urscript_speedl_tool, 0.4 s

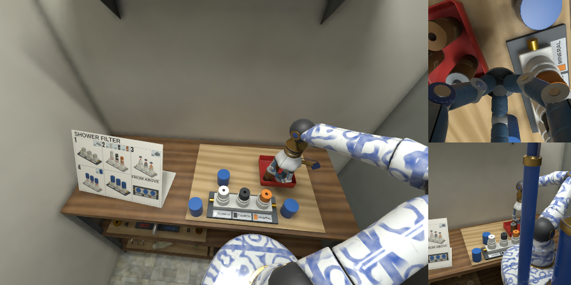R 269 645 417, 0 100 1, -80 1 -60, 11, tips 0 -13 146, 12 7 146, -12 7 146. Base. Head 5 47. Camera 820, 0 73 68, 100 0 0

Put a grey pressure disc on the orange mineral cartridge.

speedl(in_tool([0.024, 0.177, -0.026, 0.00, 0.00, 0.00]), a=5)
rq_move(255)
set_thumb([0.000, 0.000, 0.000])
set_index([0.000, 0.000, 0.000])
set_middle([0.000, 0.000, 0.000])
set_base([0.000, 0.000, 0.000])
set_head([0.00, 0.00])
